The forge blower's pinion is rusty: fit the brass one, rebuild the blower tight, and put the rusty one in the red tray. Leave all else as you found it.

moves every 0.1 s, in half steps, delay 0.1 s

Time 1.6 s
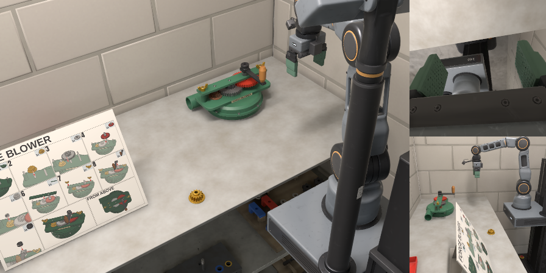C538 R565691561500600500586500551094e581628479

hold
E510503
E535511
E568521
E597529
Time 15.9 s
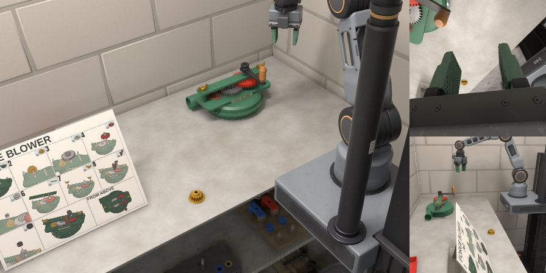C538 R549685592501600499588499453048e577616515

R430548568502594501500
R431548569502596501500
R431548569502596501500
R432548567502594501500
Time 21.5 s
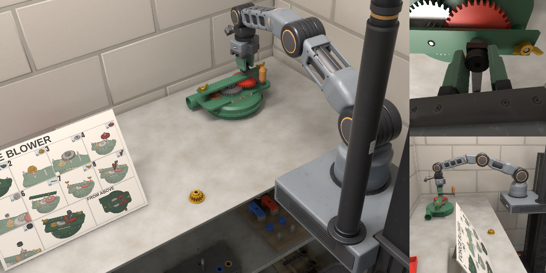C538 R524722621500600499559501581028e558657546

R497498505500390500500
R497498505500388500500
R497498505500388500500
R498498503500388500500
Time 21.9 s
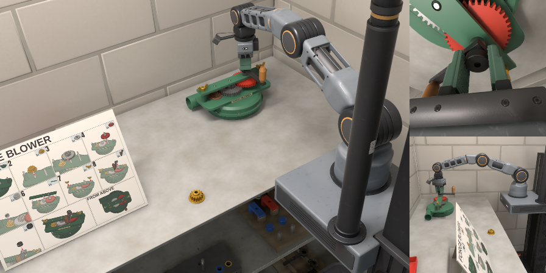C538 R524722622501600499482501598028e558657546

R496498502500390500500
R496498502500390500500
R497498501500388500500
R497498501500388500500
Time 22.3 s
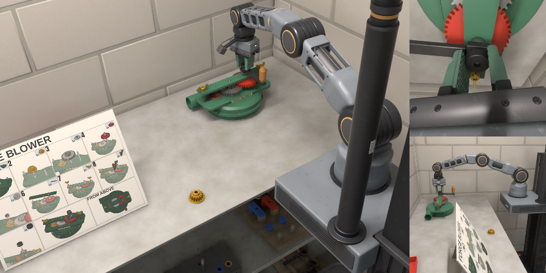C538 R523721622501600500416500555028e558657546

R497498501498388499500
R500498500498398499510
R500498500500436500509
R500498500500474500500
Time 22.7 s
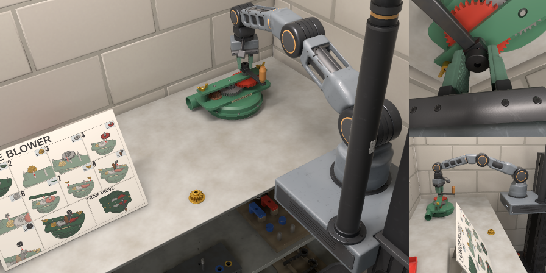C538 R523721622500600501402500482028e558656546

hold
hold
hold
R502500501
hold
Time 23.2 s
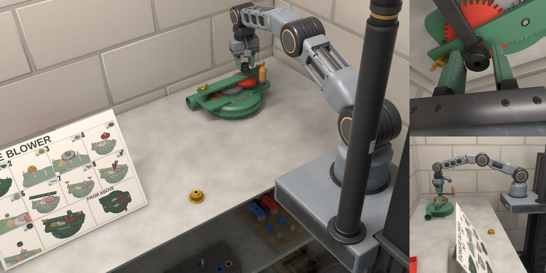C538 R523721622500600501403500477037e558656546

hold
R498500499
hold
hold
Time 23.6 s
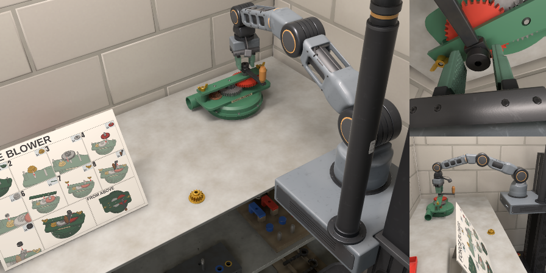C538 R523721622500600501403500477037e558657546

R500500500500544500500
R501500498500586500500
R500502500500602500500
R500500500500604500500
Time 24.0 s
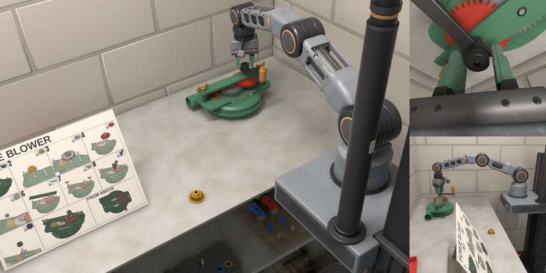C538 R523721622500600500401500517037e558657546

R500500500500606500500
R500498500500604500500
R500500500500604500500
R500500500500604500500
